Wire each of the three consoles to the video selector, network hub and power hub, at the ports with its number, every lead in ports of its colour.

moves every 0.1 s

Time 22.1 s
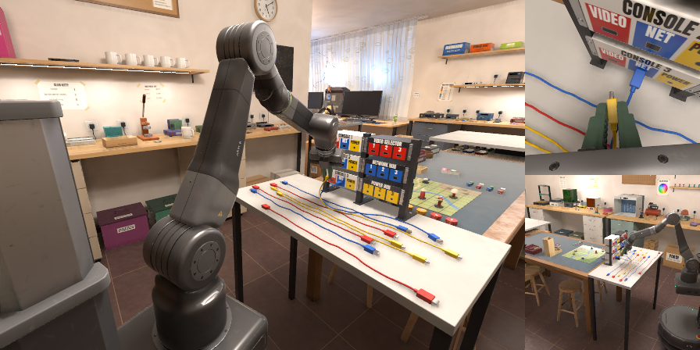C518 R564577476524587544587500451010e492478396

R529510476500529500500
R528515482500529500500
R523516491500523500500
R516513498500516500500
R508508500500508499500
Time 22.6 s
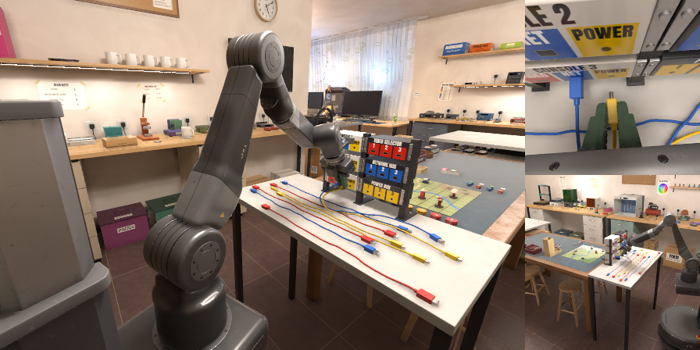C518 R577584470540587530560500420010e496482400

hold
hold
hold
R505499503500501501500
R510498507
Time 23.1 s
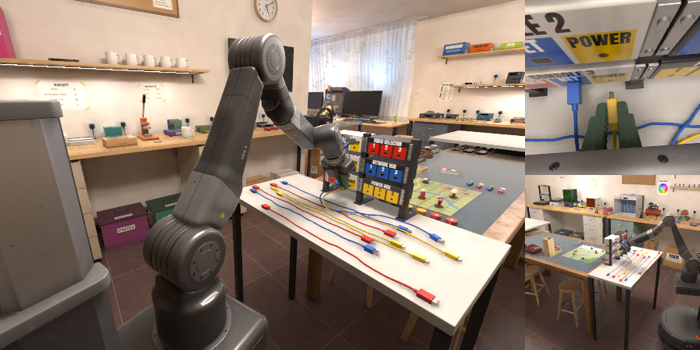C518 R579584471540587529559500419010e497483402

R510499507
R508499506
R509499507
R511499508
R509499507
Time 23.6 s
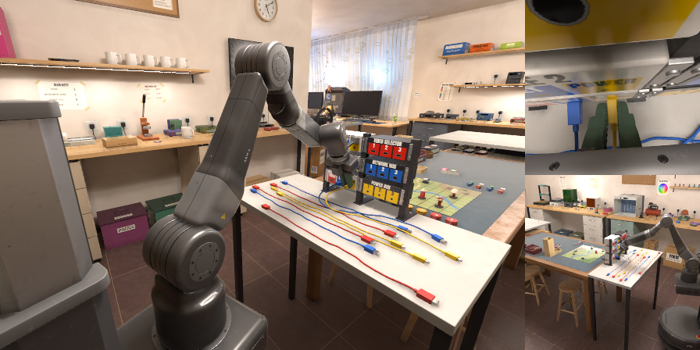C518 R582584474539588528559500419011e500486405

hold
R503499502
R500499500
hold
R500499499
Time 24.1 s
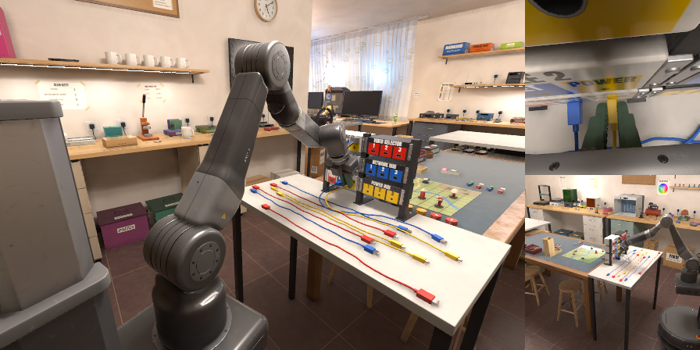C518 R582584474539587529559500419010e500486405

hold
hold
R500499500500500500520
hold
hold
hold
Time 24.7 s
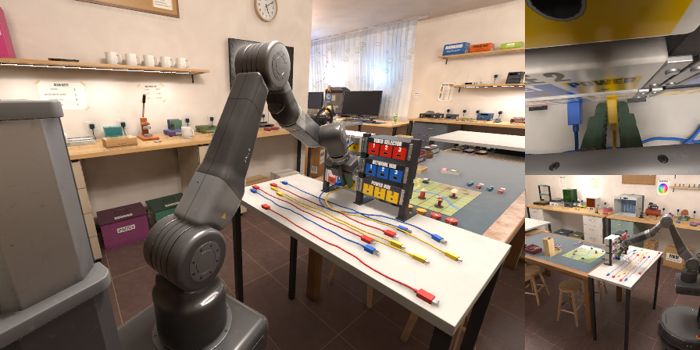C518 R583584474539587529559500419023e500486405

hold
hold
R494494498501497500500
R485485497501492500500
R473479500500484499500
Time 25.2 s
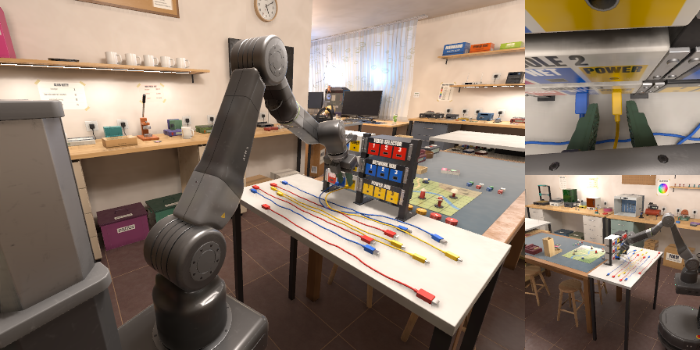C518 R578580474537587533566501425030e498483402

R462480510500476499500
R456484519500472500500
R454490525500470500500
R455496529500470500500
R456499531500470501500
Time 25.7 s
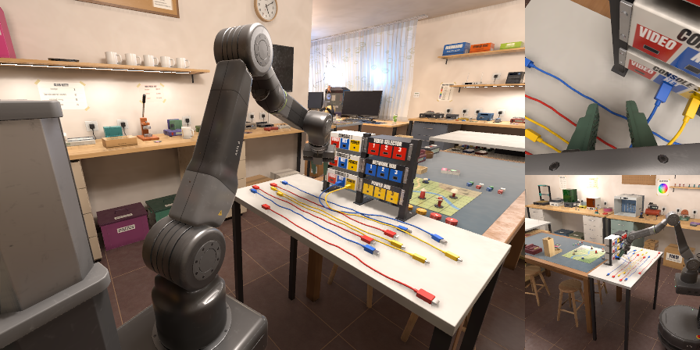C518 R555575486515587548595500470030e490479398

R457502531500470501500
R458504531500470500500
R458507531500470500500
R459509531500470500500
R461511529500470500500
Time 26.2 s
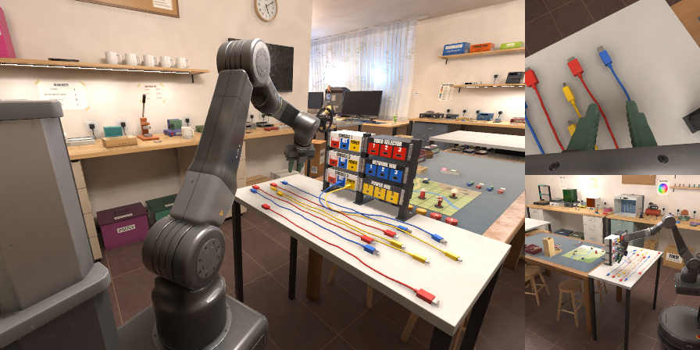C518 R532578504487587548596499527030e489484408

R463513526501470501500
R467512521501474501500
R474511515500481500500
R484507509500488500500
R494503503
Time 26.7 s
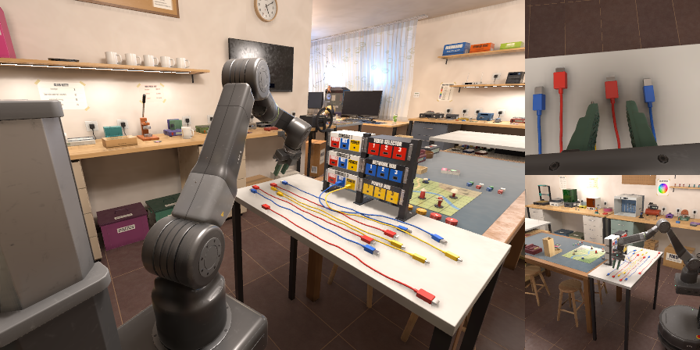C518 R518584514470587540580500560030e490492419

hold
hold
hold
R495511504
R491523509
R489528512500499500500
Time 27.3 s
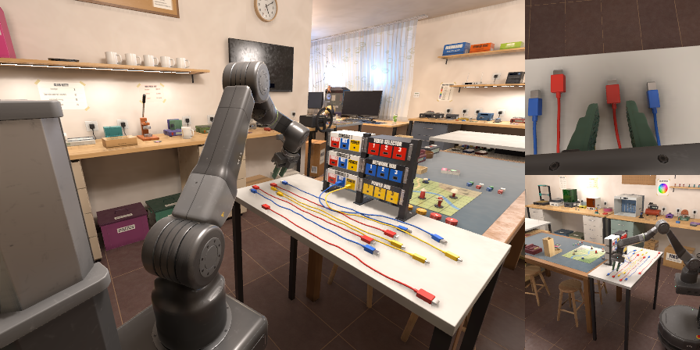C518 R516590516470587540580500560030e490494422

R491525511
R493520508
R494513505
R497506502
hold
